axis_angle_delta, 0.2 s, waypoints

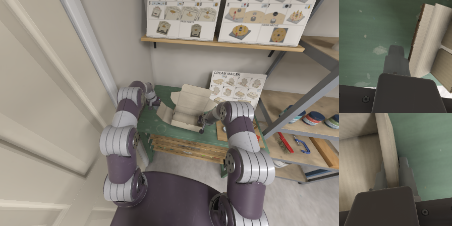R 598 -103 22, 49 11 -86, 0 -99 -12, 13. L 582 244 101, 16 -18 -97, 0 -98 18, 0. Base. Camera 19 18 737, 64 15 -75, 23 -97 0

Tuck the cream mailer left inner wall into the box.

right position: 0.1 0.5 -0.2; rotation: -1.00 -0.06 0.00 6.6; gripper: 0.7
left position: 0.0 -1.3 -1.1; rotation: -0.94 -0.17 0.31 1.6; gripper: 1.5
base: 0.0 0.0 0.0
